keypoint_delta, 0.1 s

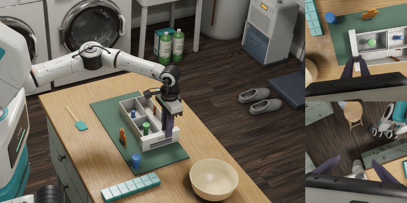R -174 1090 691, 0 100 0, 6 0 100, 128. L 115 1294 1442, 1 100 -2, -45 2 89, 21. Base. Camera 1362, 3 62 78, 100 -5 0

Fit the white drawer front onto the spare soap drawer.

R500500500 L500502500487501526513499474
